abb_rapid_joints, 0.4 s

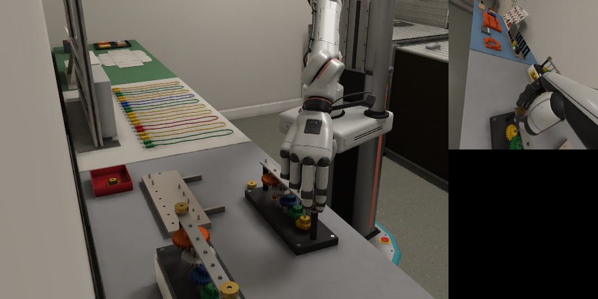R joints -39 33 82 -19 30 9, 651 482 924, 4 2 -100, 85 52 4, 21, tips 22 44 176, 33 86 178, 9 87 178, -14 57 93, -30 56 84. Torso joints 459. Base. Camera 1369 1073 1452, -56 -72 -40, -78 63 -3
MoveAbsJ [-39.1,33.5,82.1,-19.0,29.6,8.6], vmax, fine, tool0;
g_MoveTo 21.1;
Set_thumb [21.8,43.9,176.4];
Set_index [33.5,85.7,178.0];
Set_middle [9.0,87.1,177.9];
Set_ring [-14.4,56.9,93.3];
Set_little [-30.4,55.8,84.4];
Set_torso [458.8];
Set_base [0.0,0.0,0.0];

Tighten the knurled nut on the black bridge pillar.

MoveAbsJ [-42.1,34.2,80.9,-38.8,36.3,35.2], vmax, fine, tool0;
g_MoveTo 2.2;
Set_thumb [23.8,67.9,168.4];
Set_index [31.5,73.7,174.0];
Set_middle [8.7,72.7,172.6];
Set_ring [-14.3,56.7,86.2];
Set_little [-29.0,56.8,77.4];
